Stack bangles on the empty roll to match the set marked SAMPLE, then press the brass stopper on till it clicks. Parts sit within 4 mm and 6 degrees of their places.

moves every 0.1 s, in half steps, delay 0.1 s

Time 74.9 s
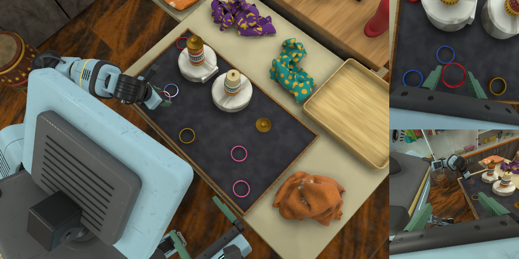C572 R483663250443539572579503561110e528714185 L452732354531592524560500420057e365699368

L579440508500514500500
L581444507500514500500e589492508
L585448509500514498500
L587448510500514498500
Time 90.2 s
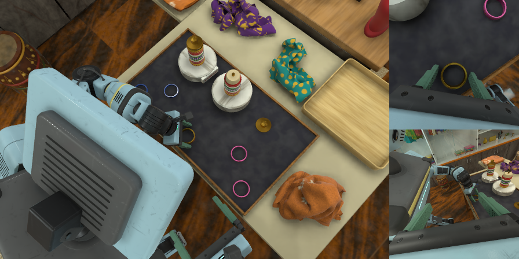C572 R483663250443539572579503561110e528714185 L470750320540592500499500400072e385714362

hold
hold
hold
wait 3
L500488500
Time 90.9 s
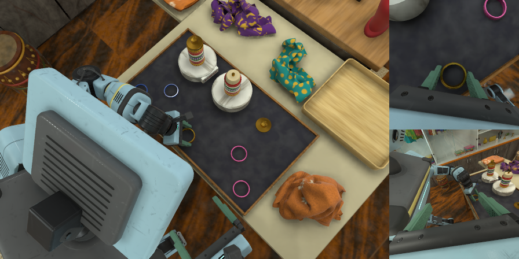C572 R483663250443539572579503561110e528714185 L470750320540592500499500400059e385714362

L502476500
L509462506
L519450515500498500500
L533438524500494500500
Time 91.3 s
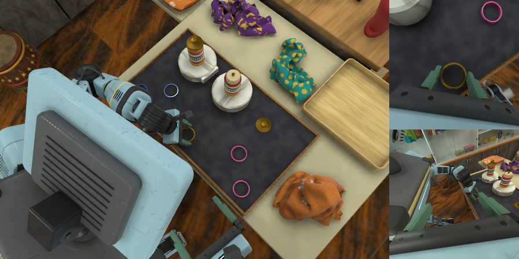C572 R483663250443539572579503561110e528714185 L471745321540591500499500400059e387713363

L547430534500488500500
L554428541500484500500
L555430543500484500500e554462504
L553432547500482500500e549458503
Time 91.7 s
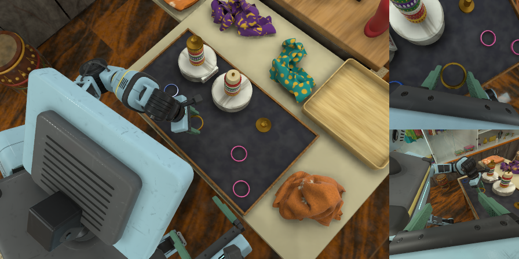C572 R483663250443539572579503561110e528714185 L480730328540592503507500400059e397707364

L555434553502480498500
L555440557502480498500
L558444558500482500500
L558448562500482500500
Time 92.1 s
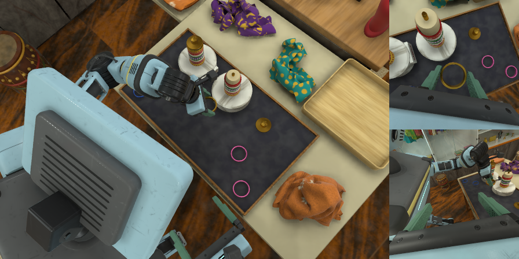C572 R483663250443539572579503561110e528714185 L493716339539592509521500402059e408698364

L557456567502482498500
L553466567502486498500
L549476564500490498500
L540490554500494500500
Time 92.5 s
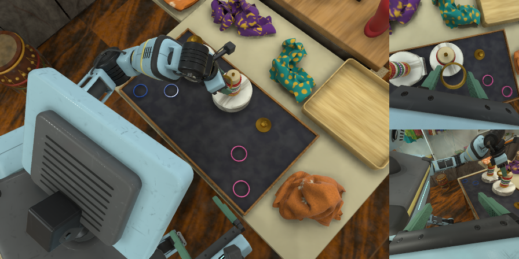C572 R483663250443539572579503561110e528714185 L505706354538592513533500406059e418690362

L530504539502496500500
L516512521
L505516507
hold
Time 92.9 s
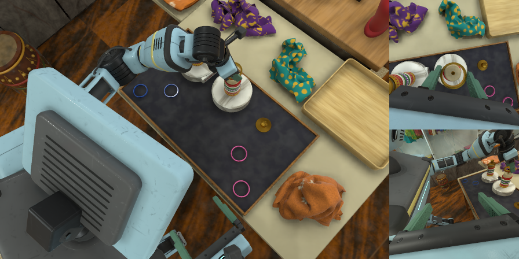C572 R483663250443539572579503561110e528714185 L512707362537592515536500407059e422688361

L500504500
hold
hold
hold
L500508500
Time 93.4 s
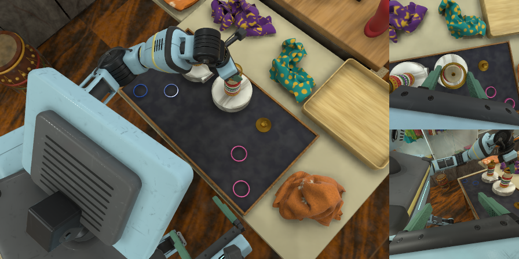C572 R483663250443539572579503561110e528714185 L512708362538592515536500407059e422688361

L502518500
L502522500
L500524500
L500524500
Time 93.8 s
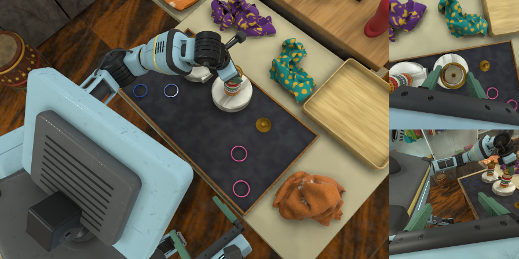C572 R483663250443539572579503561110e528714185 L512712362537592515536500407059e421689361

L500522500
L500516500
L500510500500500500513
L500504500
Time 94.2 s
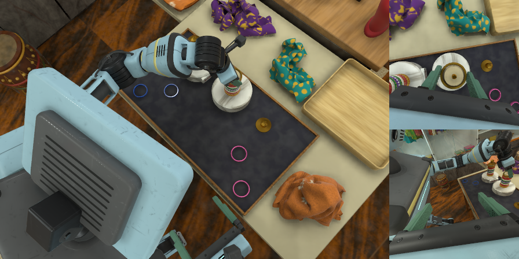C572 R483663250443539572579503561110e528714185 L512716362537592515536500407060e420692361

L500502500
hold
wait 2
L496490499
L493478497
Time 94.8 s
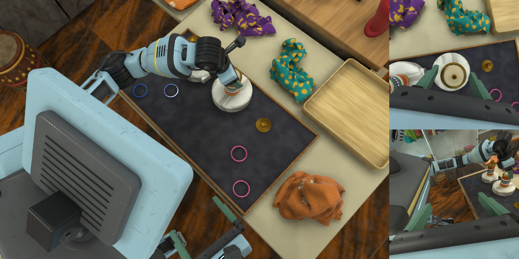C572 R483663250443539572579503561110e528714185 L512716362537592515536500407072e420692361

L511472496
L535474491500502500500
L563484478500506498500
L581502465500508498494
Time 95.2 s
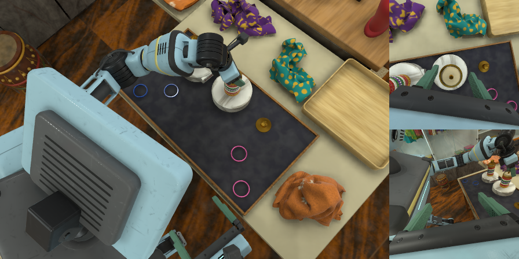C572 R483663250443539572579503561110e528714185 L517711361538591514535500406072e427688357

L582520450501512496500
L574538437503518493500
L559552432503518493500
L545562426503518493500
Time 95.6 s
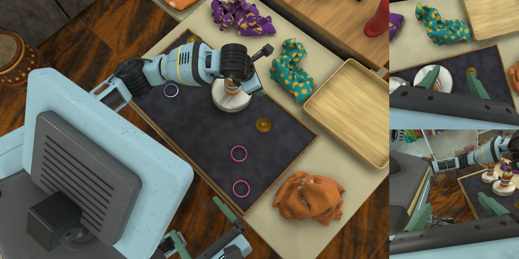C572 R483663250443539572579503561110e528714185 L534717349542590510525500403066e438689348

L530570429503518493500
L519570436501516494500
L511564447499510496500
L505554460500506498500
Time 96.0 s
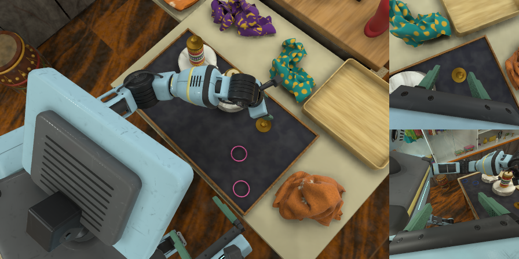C572 R483663250443539572579503561110e528714185 L540730335546588507514500401066e440696344

L502538477
L500524490
L500512498
hold
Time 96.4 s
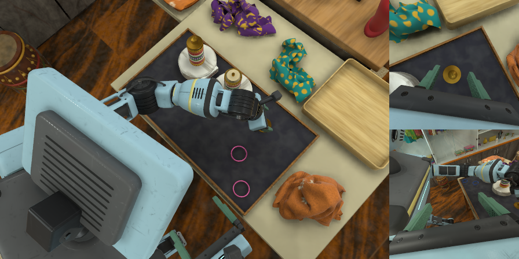C572 R483663250443539572579503561110e528714185 L540739329547588505511500401066e440701342

hold
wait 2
L498510500
L496522501
L496528501
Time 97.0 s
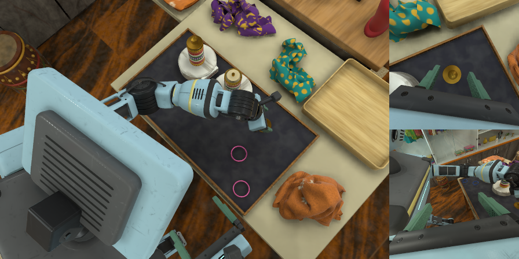C572 R483663250443539572579503561110e528714185 L540740329547588505511500401066e439702342

L498526500500500500474
L500522500
L500518500
L500514500
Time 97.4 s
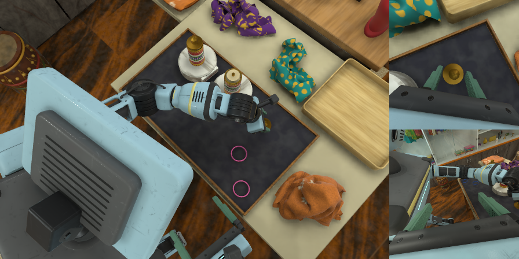C572 R483663250443539572579503561110e528714185 L540746330547588505511500401040e438704341

L500510500
hold
hold
L500500500500500500472
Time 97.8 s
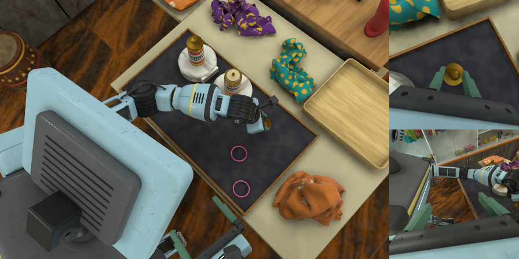C572 R483663250443539572579503561110e528714185 L539747330547588505511500401040e438705341

hold
hold
hold
hold
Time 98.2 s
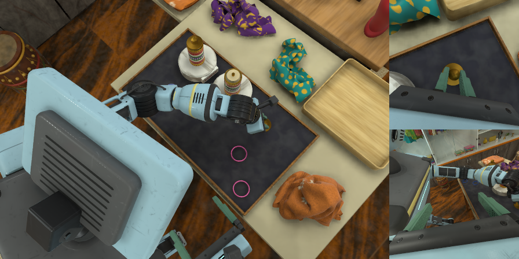C572 R483663250443539572579503561110e528714185 L540747330547588505511500401024e438705341

hold
L500488500
L498470502
L492444512500498500500
L486426523500496500500
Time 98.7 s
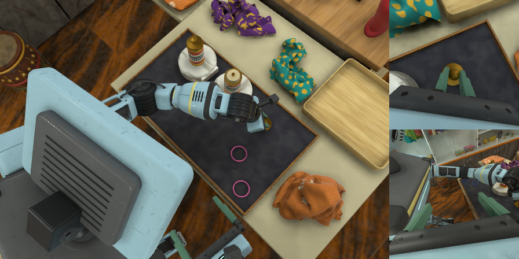C572 R483663250443539572579503561110e528714185 L539741331547588505512500401024e438702342

L478414537500492500500
L471408542500488500500
L464408549500484500500
L459414552500482500500
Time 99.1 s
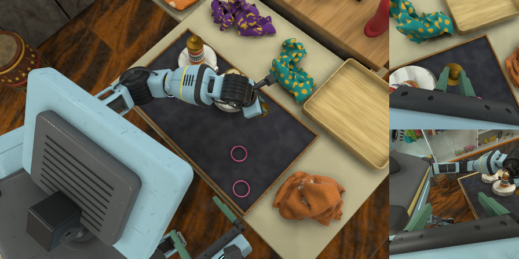C572 R483663250443539572579503561110e528714185 L534723338547588509519500402024e436696348

L452420558500482500500
L446428561500484500500e469476532
L442440562500486500500
L440454560500488500500
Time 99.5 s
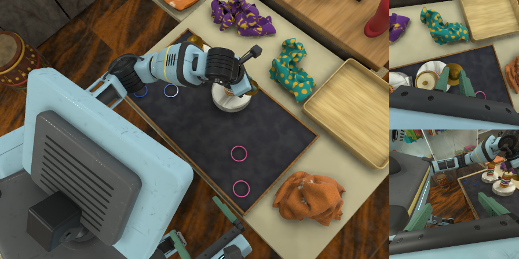C572 R483663250443539572579503561110e528714185 L523707352546588515531500405024e430689355

L444474551
L456494537500496502500
L476510523
L491516508
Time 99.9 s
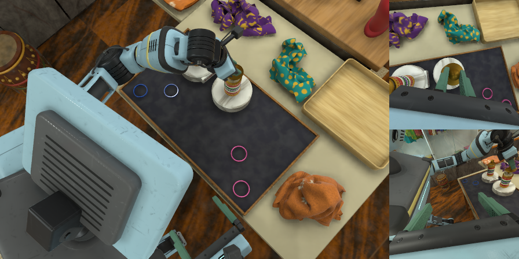C572 R483663250443539572579503561110e528714185 L512702362545588518536501407024e420687362

L498512500
hold
hold
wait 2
L502504500
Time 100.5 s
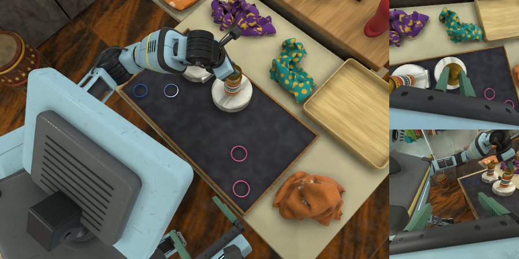C572 R483663250443539572579503561110e528714185 L512704362544588518536501407024e419689362

L502510500
L500514500
L500514500
L500514500
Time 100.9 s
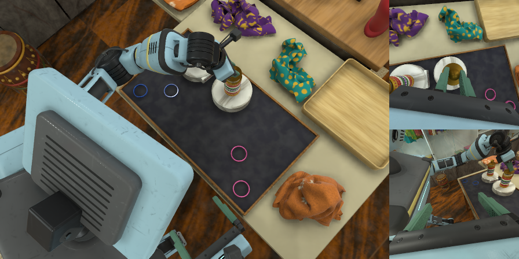C572 R483663250443539572579503561110e528714185 L512707362544588518536501407024e418690362

L500510500
L500506500
hold
hold
L500510500
